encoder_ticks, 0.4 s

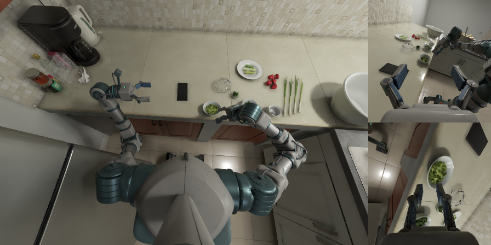R joints 46 54 -32 141 -114 97 -56, 407 -194 70, 40 24 -89, 76 45 46, 32. L joints 34 13 22 118 -80 105 -14, 430 186 214, 16 -98 -13, -94 -19 27, 96. Torso joints 301. Base. Head 4 69. Camera 92 3 709, 36 2 -93, 6 -100 0
2569,2659,1680,3647,747,3153,1416,32,2440,2196,2295,3390,1141,3239,1894,96,301,0,0,2048,2090,2830

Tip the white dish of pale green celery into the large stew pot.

2506,2644,1626,3603,643,3081,1376,32,2440,2196,2295,3391,1141,3239,1894,96,301,0,0,2048,2090,2830
